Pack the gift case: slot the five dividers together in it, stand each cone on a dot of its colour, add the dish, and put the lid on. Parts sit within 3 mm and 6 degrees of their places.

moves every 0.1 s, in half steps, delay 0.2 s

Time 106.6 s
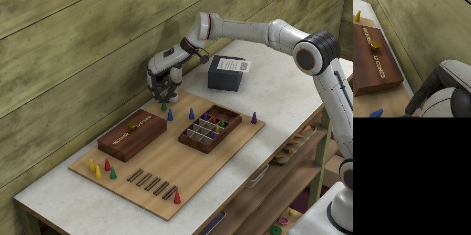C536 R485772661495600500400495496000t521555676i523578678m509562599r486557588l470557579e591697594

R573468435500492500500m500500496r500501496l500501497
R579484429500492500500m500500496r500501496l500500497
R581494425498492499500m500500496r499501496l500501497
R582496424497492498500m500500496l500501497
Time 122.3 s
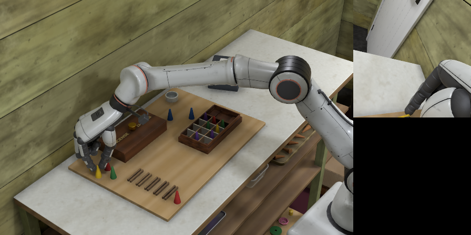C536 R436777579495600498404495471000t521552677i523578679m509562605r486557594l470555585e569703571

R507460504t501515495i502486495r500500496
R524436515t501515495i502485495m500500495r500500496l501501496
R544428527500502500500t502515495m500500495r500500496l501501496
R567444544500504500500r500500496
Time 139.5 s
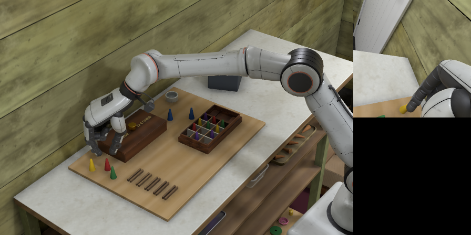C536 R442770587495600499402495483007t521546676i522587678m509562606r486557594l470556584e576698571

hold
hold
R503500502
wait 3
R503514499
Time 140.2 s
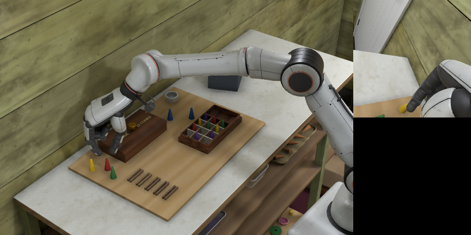C536 R442770587495600499402495483007t521546676i522587678m509562606r486557594l470556584e576698571

R503528499
R503536499
R503530499
R504520500
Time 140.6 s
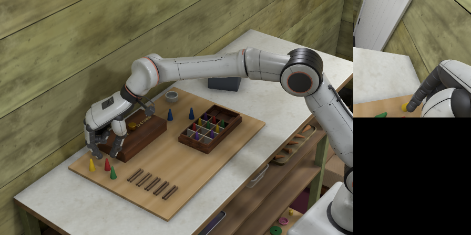C536 R442775587495600499402495483007t521546676i522587678m509562606r486557594l470556584e576698571

hold
hold
hold
Rt500503500i500497500
R502502501t500505500i500495500
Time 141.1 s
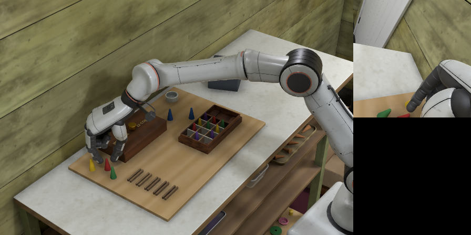C536 R442777587495600499402495483006t521546677i522586678m509562606r486557594l470556584e576698571

Ri500494500
Rt500504500i501494500
R503500499t500504500i501494500
Rt500504500i501494500
Rt500502499i500496499
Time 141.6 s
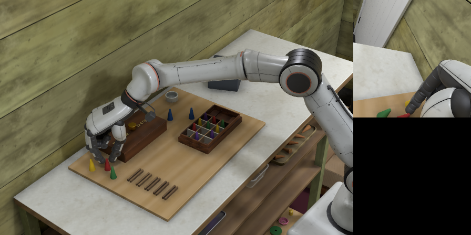C536 R442778587495600499402495483000t521552677i523580679m509562606r486557594l470556584e576698571

Rt501508497i502491496m500500497r500500497l500500498
Rt502514495i503486494m500499495r500500496l501500496
R503498499t502516495i503485494r500500496
R503482499m500500495r500500496l501501496
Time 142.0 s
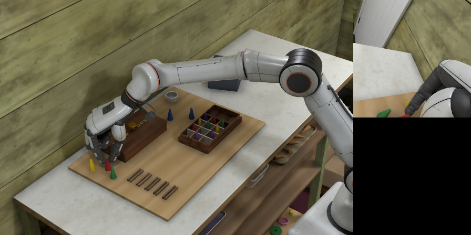C536 R442778587495600499402495483000t521553676i523577678m509562604r486557592l470556583e576698571

R506462501i502485494m500500495r500500496l501501496
R522442506r500500496
R541434513m500500496r500501496l500501497
R571454522m500500496r499501496l500501497
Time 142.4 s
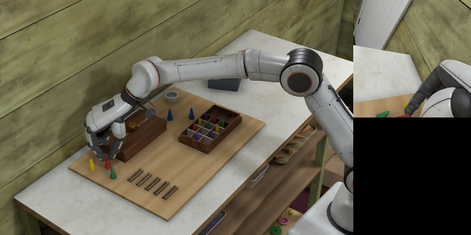C536 R443772587495600499402495483000t522554676i524577678m509561598r486557587l470557578e578696571

R595486528
R603502531t502515495m500500496r499501497l500501497
R605502532
R605504532m500501497r500502498l500501498
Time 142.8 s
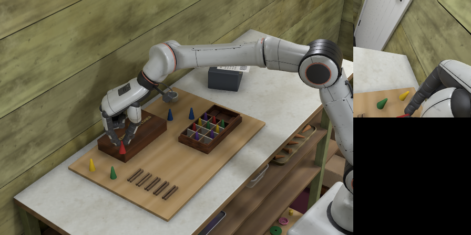C536 R459764592494600499402494484000t522554676i524577678m509561593r486557583l470558575e594688569

R607504533499500497500
R605502532m500502498r500502499l500501499
R608502531
R608504531r499502499
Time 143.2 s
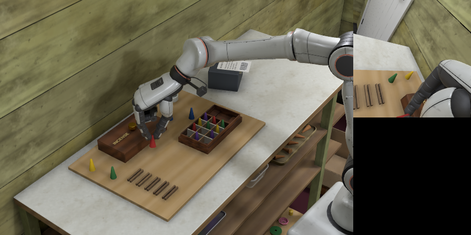C536 R482765600493600499402493484000t522554676i524577678m509562590r486559580l469559573e611683565

R605504532499502497500
R602504532
R591506528
R567516520
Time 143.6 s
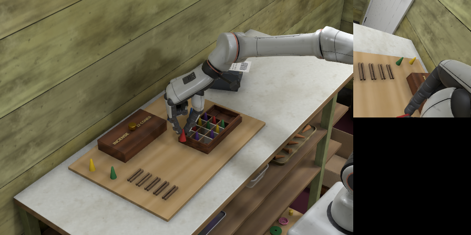C536 R504765606492600499401492485000t522554676i524577678m509564589r485561579l469560572e624681558

R541522513
R517518506
hold
hold
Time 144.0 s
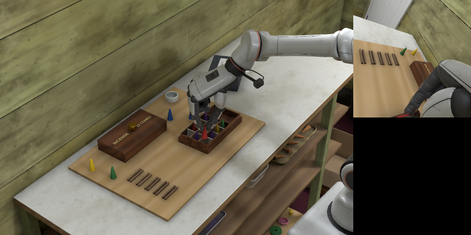C536 R517767610493600499401493485000t522554676i524577678m509564589r485561579l469560572e628681555

hold
hold
hold
R501504498
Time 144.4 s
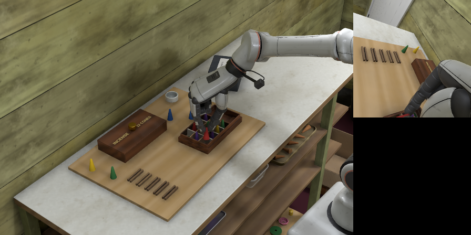C536 R517768610494600499401494485000t522554676i524577678m509564589r485561579l469560572e628681555

hold
hold
hold
R501514503
R501528503
